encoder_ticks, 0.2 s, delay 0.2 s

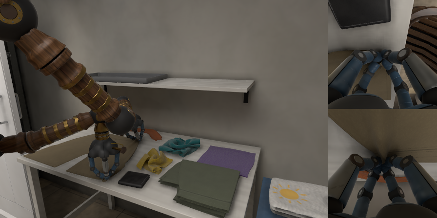R joints 28 38 -71 77 18 -71 -2, 816 -93 23, 45 0 -89, 63 70 32, 0, tips 0 -14 178, 13 3 178, 1 6 182, -7 -3 179. L joints -91 16 44 95 -12 -106 90, 389 -210 19, 0 0 -100, -71 -70 0, 12, tips 0 7 177, 6 -7 175, -3 -24 173, -14 -4 176. Torso joints 458. Base. Camera -260 -855 545, 85 45 -25, 46 -89 -3
2361,2484,1235,2926,2252,1245,2028,0,0,-14,178,13,3,178,1,6,182,-7,-3,179,1009,2232,2546,3129,1915,839,3070,12,0,7,177,6,-7,175,-3,-24,173,-14,-4,176,458,0,0,2048

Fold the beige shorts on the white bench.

2364,2480,1233,2934,2241,1246,2035,0,0,16,155,-29,0,143,0,-45,139,36,0,139,1008,2227,2545,3141,1918,829,3070,0,0,-22,155,-30,0,143,0,6,153,24,0,145,458,0,0,2048
